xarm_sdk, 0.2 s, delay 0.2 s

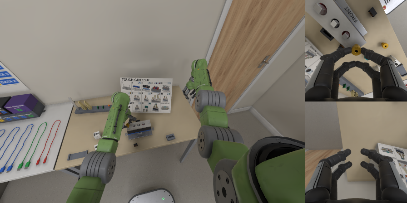R 663 -421 201, 1 -1 -100, -1 100 -1, 22, tips 18 -19 146, 18 19 147, -18 19 146, -18 -19 146. L 564 77 132, 6 7 -100, -75 66 0, 16, tips 18 16 146, 18 -16 146, -18 -5 142, -18 5 142. Base. Camera 114 -18 819, 66 -14 -74, -21 -98 0
right.set_servo_cartesian([662.7, -421.3, 200.5, -179.7, 0.3, -179.6])
right.set_gripper_position(147)
right.move_thumb(18.4, -19.1, 146.5)
right.move_index(18.4, 18.8, 146.7)
right.move_middle(-18.4, 18.7, 146.2)
right.move_ring(-18.4, -18.8, 146.2)
left.set_servo_cartesian([564.3, 77.4, 131.6, 179.8, 5.1, -131.3])
left.set_gripper_position(111)
left.move_thumb(18.1, 16.1, 145.9)
left.move_index(18.4, -16.3, 146.0)
left.move_middle(-18.4, -5.4, 141.5)
left.move_ring(-18.4, 4.6, 141.5)
base.move(0.0, 0.0, 0.0)

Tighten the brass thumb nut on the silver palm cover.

right.set_servo_cartesian([662.3, -421.5, 200.6, -179.6, 0.3, -179.6])
right.move_index(18.4, 19.3, 146.6)
right.move_middle(-18.4, 18.8, 146.1)
right.move_ring(-18.4, -18.9, 146.1)
left.set_servo_cartesian([569.4, 63.5, 132.7, 180.1, 4.8, -180.1])
left.set_gripper_position(11)
left.move_thumb(18.2, -9.5, 133.1)
left.move_index(18.4, 19.6, 125.9)
left.move_middle(-18.4, 16.6, 128.5)
left.move_ring(-18.4, -17.0, 128.8)
base.move(-0.1, 0.0, 0.0)
